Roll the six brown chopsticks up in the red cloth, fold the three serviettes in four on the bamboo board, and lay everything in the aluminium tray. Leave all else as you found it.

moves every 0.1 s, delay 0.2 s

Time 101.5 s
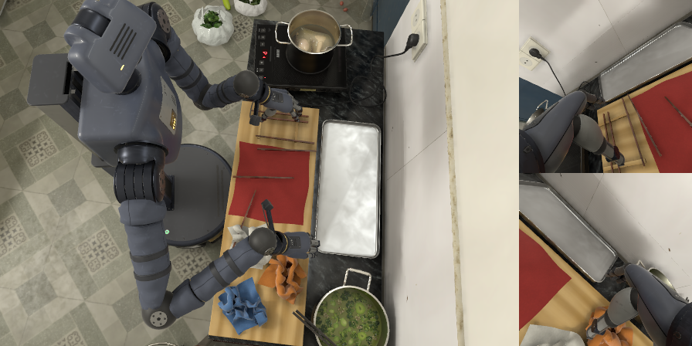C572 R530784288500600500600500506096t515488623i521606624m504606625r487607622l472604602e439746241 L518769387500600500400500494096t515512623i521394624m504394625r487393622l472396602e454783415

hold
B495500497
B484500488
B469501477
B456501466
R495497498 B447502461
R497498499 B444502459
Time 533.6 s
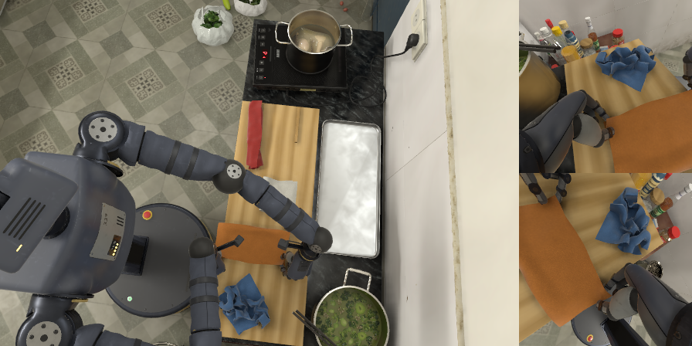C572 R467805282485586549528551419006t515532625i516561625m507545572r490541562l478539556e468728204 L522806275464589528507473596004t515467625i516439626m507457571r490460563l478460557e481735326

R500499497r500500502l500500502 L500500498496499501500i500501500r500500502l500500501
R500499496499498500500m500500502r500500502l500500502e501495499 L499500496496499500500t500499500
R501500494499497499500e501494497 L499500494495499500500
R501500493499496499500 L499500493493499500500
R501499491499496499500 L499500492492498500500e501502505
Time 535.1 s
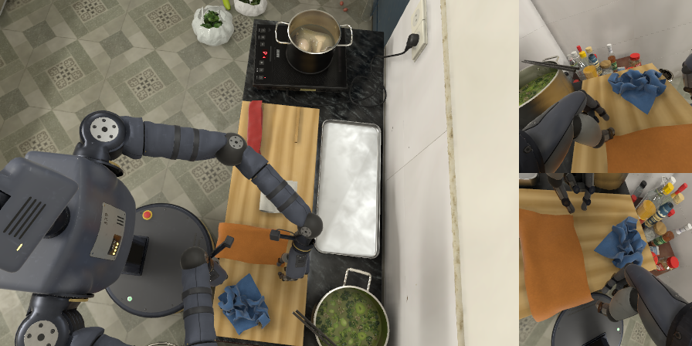C572 R467799273481590539556542429007t515531624i515563625m507544575r490540566l479539560e468720198 L518798269463593497488498599006t515468625i515438626m507457574r490460566l478460559e482738347

R499495496499484493500e500487495 L490490521500486499500
R498496497499484494500 L489491522500486500500
R498496497500484493500 L489491522500487500500
R499496497500484493500 L489492522500487499500
R499496497500484494500 L489492521500487499500
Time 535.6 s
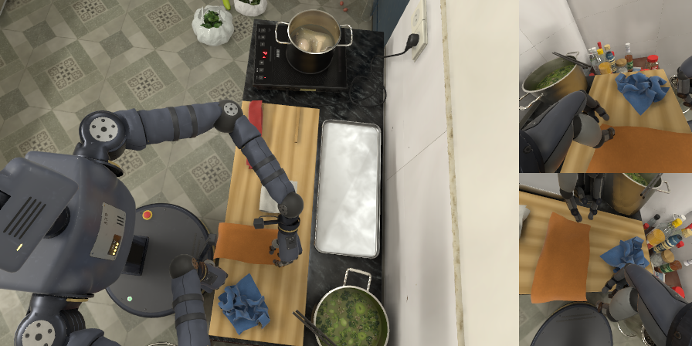C572 R466796270482593532580533449007t515531624i515563625m507544575r490540566l479539560e468713195 L513792279467594487462500592006t515468625i515438626m507457574r490460566l478460559e478734371

R499497497500487495500 L491493517500489500500
R499498498500491496500 L494495512500492500500
L497498506
R500499499500499499500 L499499502500499500500
R500500500
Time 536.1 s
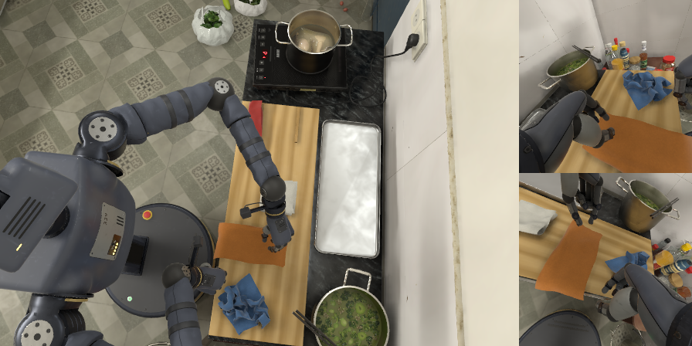C572 R466794269484595527592525470007t515531624i515563625m507544575r490540566l479539560e466710192 L509789288472594481445500583006t515468625i515438626m507457574r490460566l478460559e472729386

L500500500
hold
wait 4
R499500500500497500500t500496500i500504500e500497501 L494501504500498500500t500503500i500497500
R499500501500494499500t500489500i500511500e500496500 L488502509500495500500t500511500i500489500
R498500502501492497500t500490500i500510500 L481503515500492500500
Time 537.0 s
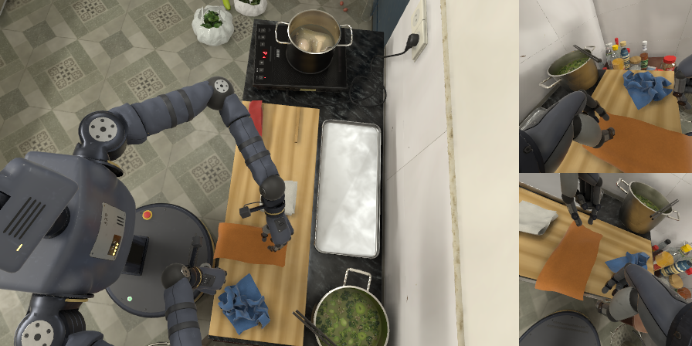C572 R466794269484595527592524470007t515531624i515563625m507544575r490540566l479539560e466710192 L509788288472594481444500583006t515468625i515438626m507457574r490460566l478460559e472729386

R496501502502490497500 L476504519500490500500
R495502502502489497500 L473505521500489500500
R496502502502488497500e497499496 L473504520500489500500
R497502502502488497500e497498496 L473504520500489501500
R497501502502489497500e494505492 L473505520500490501500
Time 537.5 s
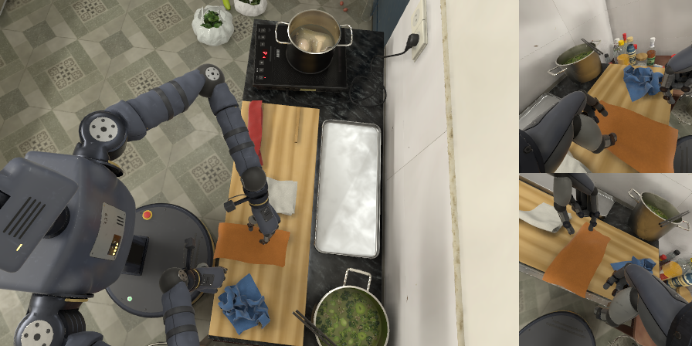C572 R464795270484595527597521485023t515521624i515573625m507544575r490540566l479539560e465710190 L498790296475594477432500574022t515479625i515427626m507456574r490460566l478460559e463728397

R496501502502489496500e492510489 L474505520500490500500
R496502502502489496500e492511490 L474506518500490499500
R497504504502491494500 L474508513499491498500
R498506505503493492500e493520494 L476511508498493496500
R498508506503494490500e489530491 L477512503498494494500
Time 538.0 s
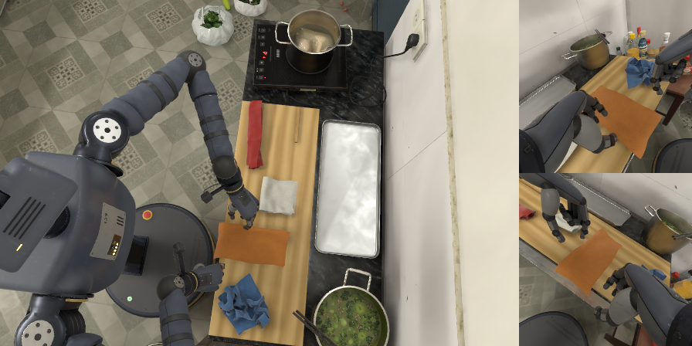C572 R463796271484595526599514507023t515520624i515573625m507544575r490540566l479539560e462712185 L484793306481594472419501559023t515479625i515427626m507456574r490460566l478460559e449729409

R498509506503495489500e486535491 L477512500498495493500
R498509506504495488500e485534492 L477513500497495493500
R498509506504495488500e486529494 L478513501497495492500
R498509506503496489500e486527495 L480512501497495492500
R498508505503497489500e483528495 L483510500497496491500
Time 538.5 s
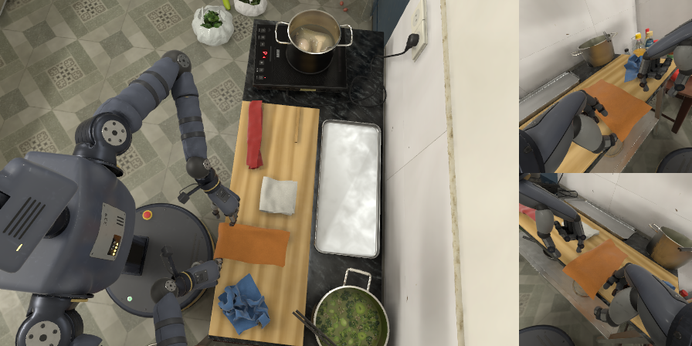C572 R462799274497595529598498518023t515520624i515573625m507544575r490540566l479539560e456727182 L473798308493594467414511550023t515479625i515427626m507456574r490460566l478460559e437736413

R498507504503498488500 L490508499496498490500
R498506502503500487500 L495507499496499490500
R498505502503500487500e484523499 L498506500496499489500
R498506503502500487500e480526498 L498505500496499489500
R498506503502501487500 L498505500496500489500
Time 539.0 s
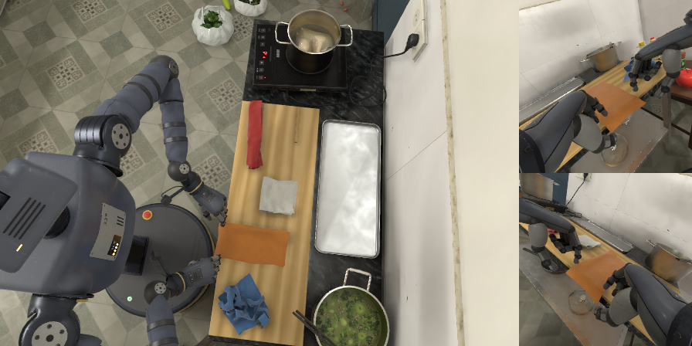C572 R462804277518592535593473523023t515520624i515573625m507544575r490540566l479539560e449741180 L465804308512591461414530542023t515479625i515427626m507456574r490460566l478460559e426743414

R498505502503501488500 L498505499495500489500e489508498
R498505503503500488500e485519502 L498506500495500489500
R498506503502500487500e480521501 L498506500496500489500
R498507502502501487500e483519503 L498506499496499488500
R499506501502501487500 L499506499495499488500
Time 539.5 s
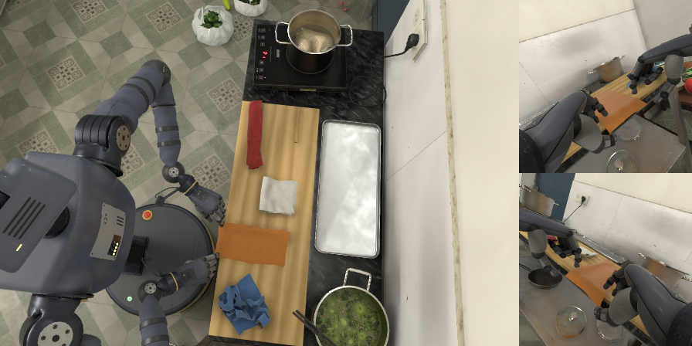C572 R462806279539584539585451521023t515520624i515573625m507544575r490540566l479539560e440752180 L465807308530583453422550538023t515479625i515427626m507456574r490460566l478460559e419748413

R500507502503501488500 L499507499495499488500
R500507502503501488500 L500507499495499488500
R500507502502501487500 L500507498495499488500
R499507501502501487500 L500507498496499488500
R499508501502501488500e498511512 L499507498496499489500
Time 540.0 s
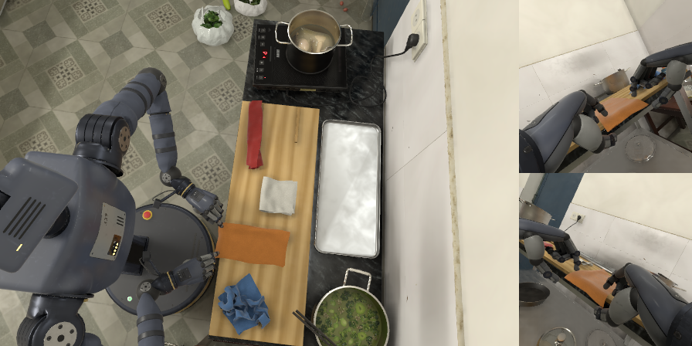C572 R462809280558570542571432517023t515520624i515573625m507544575r490540566l479539560e434761183 L465810307548570447434569532023t515479625i515427626m507456574r490460566l478460559e415754410

R500507502502501488500 L499507499495500489500
R501506502502501490500 L500506499496500491500
R500504501501500493500 L500504499497500493500
R500502500501500497500 L500502499
hold
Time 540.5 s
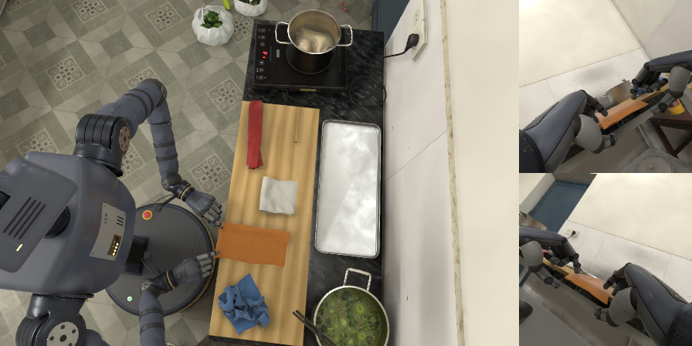C572 R462812281572554543554417513023t515520624i515573625m507544575r490540566l479539560e432767190 L465813306561554443450583525023t515479625i515427626m507456574r490460566l478460559e414761404

hold
hold
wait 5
R502500500 L502500499
R505499500 L505499499
R509499501 L509499498
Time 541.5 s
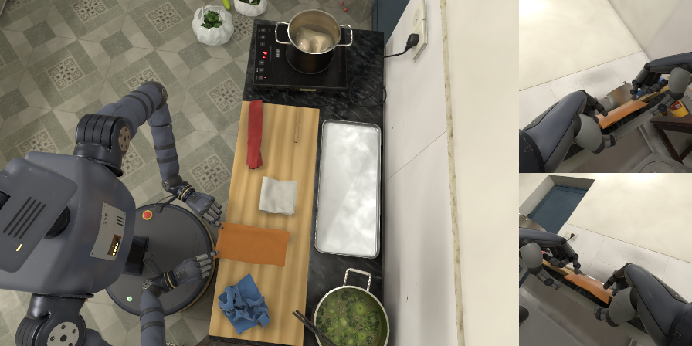C572 R462813281574552543552415513023t515520624i515573625m507544575r490540566l479539560e431768190 L465813306563552442452585524023t515479625i515427626m507456574r490460566l478460559e414762403

R511499501 L510499497
R509499501 L509499497
R506499500 L506499498
R503499500 L503499499
hold
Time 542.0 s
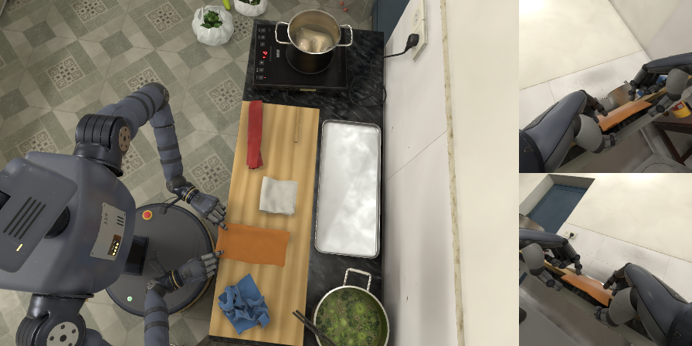C572 R467812281574552543552415513023t515520624i515573625m507544575r490540566l479539560e433767190 L470813305563552442452585524023t515479625i515427626m507456574r490460566l478460559e416763402

hold
hold
Rt500505500i500495500 Lt500494500i500506500
R499499500 L499498501
R499498500t500505500 Lt500494500i500506500
R498497499t500504500i500495500 L499498501t500495500i500507500
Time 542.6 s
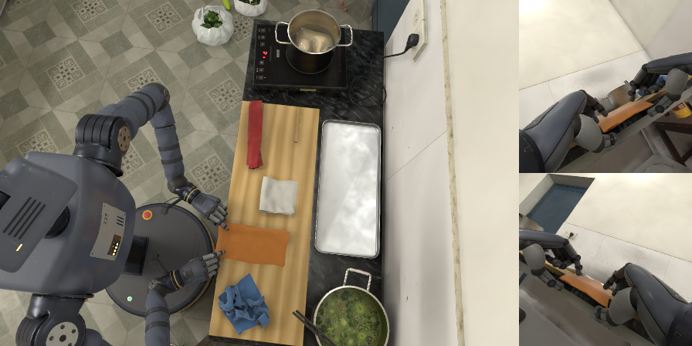C572 R468812281574552543552415513022t515521624i515572625m507544575r490540566l479539560e433766190 L470812305563552442452585524021t515478625i515428626m507456574r490460566l478460559e416763402

Rt500504500 L499498501t500495500i500506500
R499498500t500504500i500495500 L499497501i500507500
R499498500t500504500i500495500 L499497501t500496500i501507500
R499497499t500504500i500495500 L499498501t500495500i501507500
R499497499t500504500i500495500 L499498500t500495500i501507500
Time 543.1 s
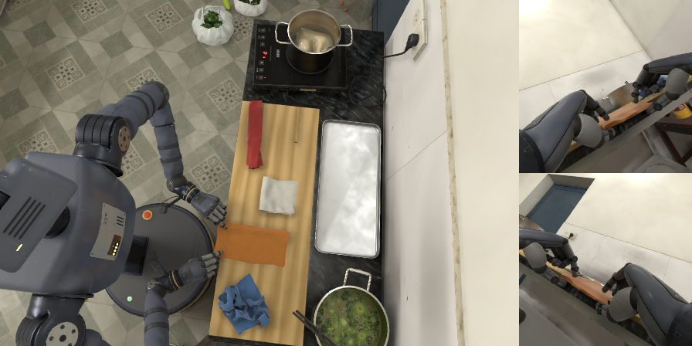C572 R467811281574552543552415513010t515529624i515564625m507544575r490540566l479539560e433766190 L470811305563552442452585524006t515469625i515439626m507456574r490460566l478460559e416762403

R498498500t500504500i501495500 L498498500t500495500i501507499
R498498500t500504500i501495500 L498498501t500495500i501507499
Rt500504500i501495500 L499498501t500495500i501506498
R500499499t500504500i501495500 Lt500494499
Rt500504500i501495500 Lt500494499i500502499
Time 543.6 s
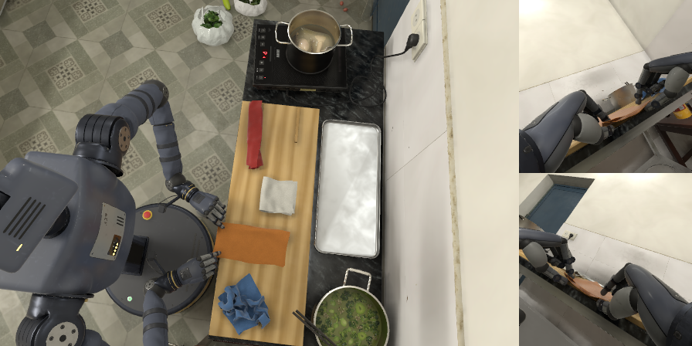C572 R466810281574552543552415513001t515535624i516557626m507544575r490540566l479539560e433766189 L469810306563552442452585524000t515464625i517448626m507456574r490460566l478460559e416761404

Rt499505500i500495499 Lt500489497i501507498r500500499
Rt499505500i500494499 Lt501485496i502511496m500500497r500500497l501500498
Rt500506500i501494498
Rt500508499i501494498 Lm500500497r500500497l501500497
Rt501506498i501496499 Li501513495m500500497r500500497
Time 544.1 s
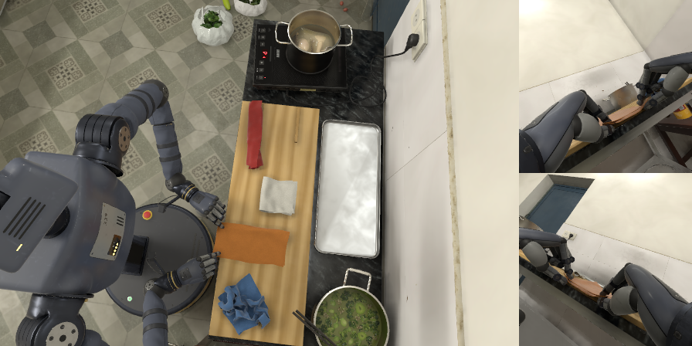C572 R466810280574552543552415513000t515538625i516553626m507544575r490540566l479539560e433766189 L469810306563552442452585524000t515463626i517448626m507456572r490460564l479460558e416761404

Rt501513496i501491497m500500498r500500499l500500499 Lm500500497l500500498
Rt502515495i502488496m500500497r500500497l501500497 Lm500500497r500500497l500500498
Rm500500497 Lm500500497l500500498
Rm500500497r500500497 Lm500500497r500500497l500499498
Rm500500497r500500497l500500498 Lm500500497l500499498
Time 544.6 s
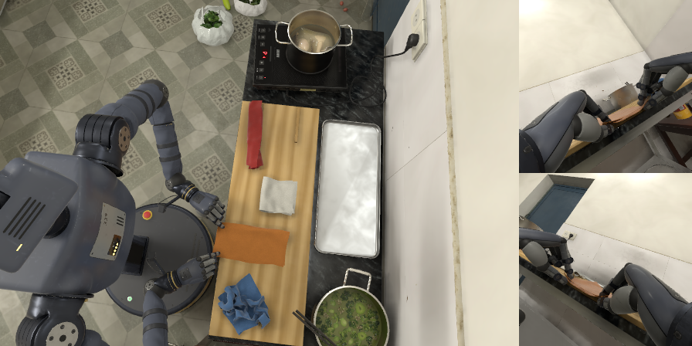C572 R466810280574552543552415513000t514538626i517551626m507544572r490540564l479539558e433766189 L469810306563552442452585524000t515463626i516448626m507456568r491460560l479460555e416761404

Rm500500497l500500498 Lm500500497r499499498l500499498
Rm500500497r500500497l500500498 Lm500499498r499499498l500499498
Rm500500497r500500497l500501498
Rm500500497l500501498 Lm500499499r500499499
Rm500500497r500501497l500501498 Lr500498499
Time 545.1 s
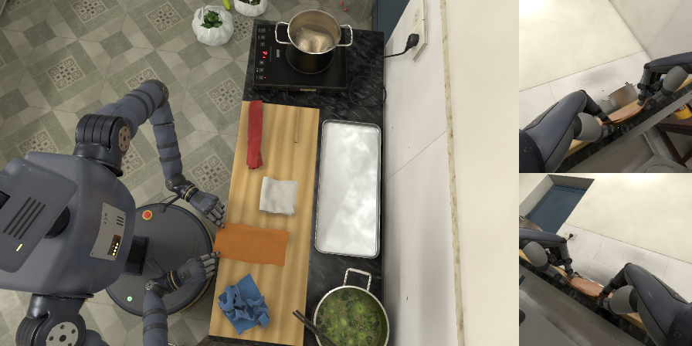C572 R466810280574552543552415513000t515538626i517551626m507544568r490540560l479540555e433766189 L469810306563552442452585524000t515463626i516448626m507456563r490459557l478459552e416761404

Rm500500497l500501498
hold
Rm500501498r499501499l500501499
hold
Rr499501499
Rr500502499
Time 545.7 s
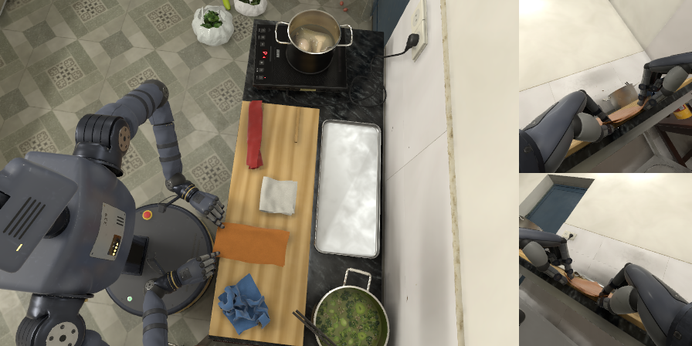C572 R466810280574552543552415513000t515538626i517551626m507545563r490542556l478542551e433766189 L469810306563552442452585524000t515463626i516448626m507455563r490457556l478458551e416761404

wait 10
R502497500499500502500 L502496500501499502500
R504493500499500505500e506492495 L504492499502499504500
R507488499499500509500e508488492 L507488499503500507500
R509485499498500511500e508485489 L509485499504500510500
R510483499498500512500e508484488 L510482499504500511500t501488496i502512496
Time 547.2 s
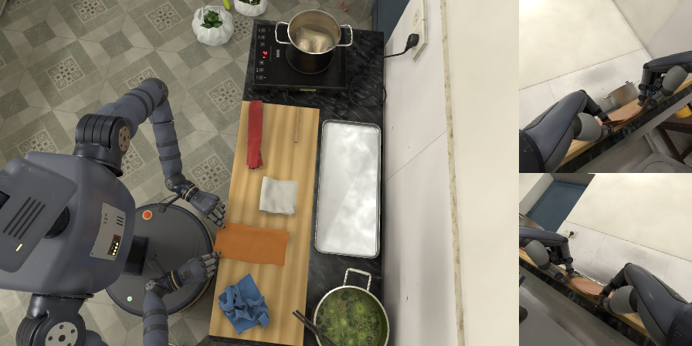C572 R467808280571556543556418513000t515538626i517551626m507545563r490543556l478542551e434764188 L470808305561555444449582525000t515463626i516448626m507455563r490457556l478458551e416760405

R510483499498500512500e508484489 L509483498504500510500t501487496m500500501
R509483499498501512500e508484491 L510483498504499510500t501486496i502513495
R510484499498501512500e509483492 L510483498503499510500
R511486499499500512500e510483493 L511485498503500510500
R512488499499500512500e510483494 L512488498502500509500m500500499
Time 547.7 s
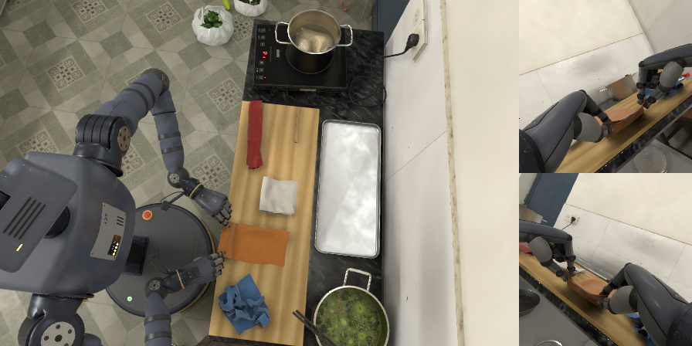C572 R472799280557572540573434516000t515538626i517551626m507545562r490543556l478542551e438756182 L475799305549570449433568530000t515463626i516448626m507455563r490457556l478458551e418754409

R513489499499501513500e510483496 L513489498502499508500
R513490499500501513500e511482497 L513490499502499508500
R513491499500501512500 L513490499501499509500
R514491498499501512500 L513491499501499509500
R514490498499501513500 L513491498502499508500
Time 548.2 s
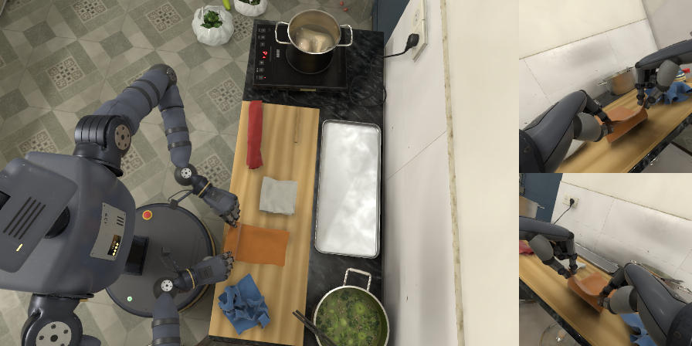C572 R478794279539584538587453515000t515538626i517551626m507545562r490543556l478542551e444746179 L481793304537579452423555532000t515462626i516448626m507455563r490457556l478458551e424749411

R514490498500501512500 L513491498502499508500
R514492499500502512500 L514491498501499508500
R515494499500502513500e512478500 L514492498501499508500
R516495498500501513500e512476502 L516495498501498508500
R517497497500502512500e510479502 L517497498501498508500
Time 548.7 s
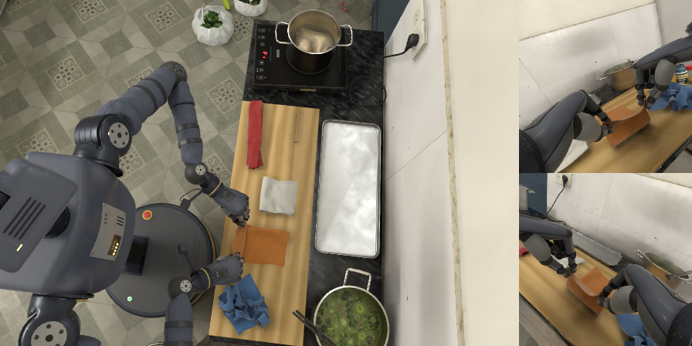C572 R485790278520591537596474513000t515538626i517551626m507545562r490543556l478542551e449736178 L488789303525585454415542531000t515462626i516448626m507455563r490457556l478458551e434745410

R517499498500502512500e509482502 L517498498501498508500
R517499498501502512500e509482504 L517498498501498507500
R518499498501502512500 L518499498501498507500
R518499498500502512500 L518500498501498507500
R520502497500503512500 L519503498500498508500
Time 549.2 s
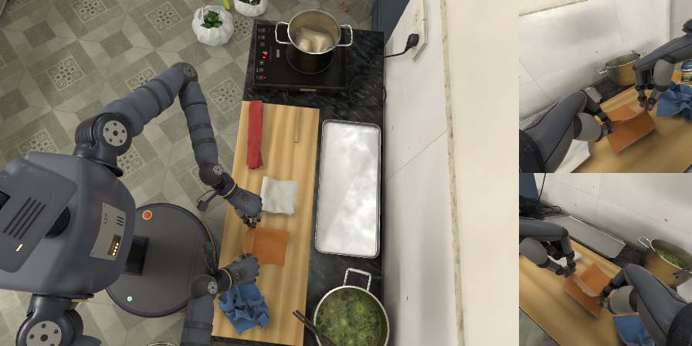C572 R493789277500593538599496510000t515538626i517551626m507545562r490543556l478542551e455725179 L497788302514589456409529529000t515462626i516448626m507455563r490457556l478458551e443742407

R521506497501503512500 L521506498500498508500
R523511497501502512500 L524510497500498508500
R525515496501502512500 L526515497501498508500e519497487
R526518497501503511500 L526518497501498508500
R525520497501503510500 L526519497500498508500
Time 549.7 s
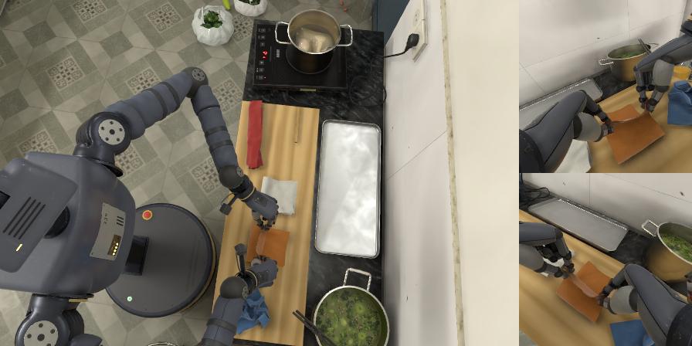C572 R504792276481590539598519505000t514538626i517551626m507545562r490543556l478542551e460719184 L508791301502590457404515526000t515463626i516448626m507455563r490457556l478458551e451741402

R523522496501503509500 L524522497501498507500
R521523497500503507500e507509516 L522522497501498505500
R516519498500502505500e507509516 L517518498501498504500
R511513498500502504500e504507511 L512513499501498503500
R506507499 L506507500
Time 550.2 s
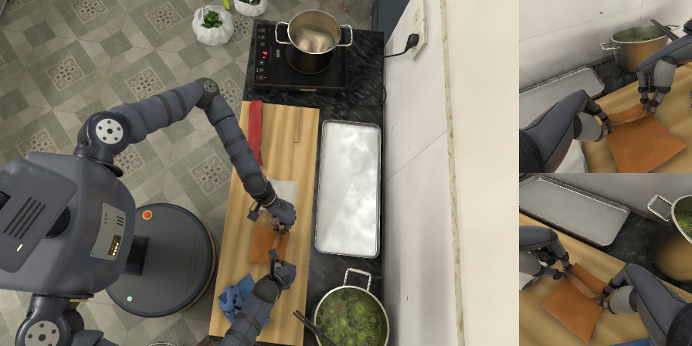C572 R516803275468585542594535501000t514538626i517551626m507545562r490543556l478542551e465722193 L521803299492591458403502522000t514463626i516448626m507455563r490457556l478458551e460742394

hold
hold
hold
hold
hold
